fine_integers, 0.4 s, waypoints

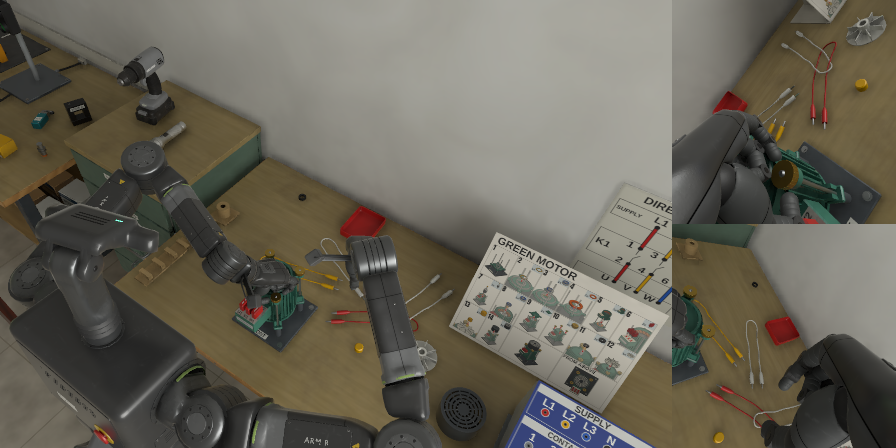R 423 -252 351, 0 0 -100, 82 57 0, 20, tips 15 22 124, 15 71 125, 7 44 74, -10 40 66, -21 39 60. L 368 -79 171, 0 1 -100, -91 42 0, 20, tips 16 -23 106, 17 -72 108, 6 -44 74, -10 -40 66, -21 -39 60. Base. Camera -146 -537 1225, 57 34 -75, 56 -83 5
42313,-25225,35106,-14505,-27849,-71,2039,1546,2221,12405,1524,7128,12549,658,4392,7406,-1005,4024,6612,-2141,3899,5977,36819,-7894,17139,-16822,26444,77,2003,1649,-2254,10640,1667,-7153,10768,627,-4360,7438,-1004,-4045,6607,-2133,-3906,5988,0,0,0

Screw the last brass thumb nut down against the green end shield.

42276,-25228,35120,-14509,-27856,-67,2037,1552,2228,12406,1507,7120,12534,653,4391,7414,-1008,4028,6627,-2118,3899,5978,36664,-8014,17223,-16742,26534,-81,2067,1653,-2245,10641,1725,-7023,10851,628,-4361,7449,-1015,-4058,6521,-2129,-3910,6019,1,11,1
